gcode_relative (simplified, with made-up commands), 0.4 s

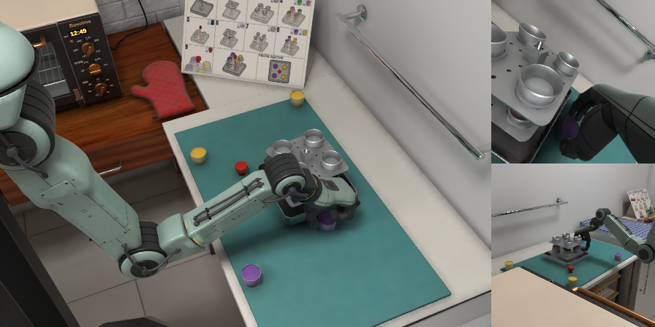R 626 106 848, 0 0 -100, 96 28 0, 52, tips 20 21 149, 31 91 150, 8 91 150, -13 48 79. Camera 385 -657 1866, 5 69 -72, 99 -13 -6

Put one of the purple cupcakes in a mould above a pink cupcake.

G91 G1 X-0.6 Y0.7 Z-2.1 A0.0 B0.0 C0.0 S48.1
M100 (thumb) 0.1 3.1 0.0
M100 (index) -0.1 -3.2 0.2
M100 (middle) 0.0 -3.5 0.0
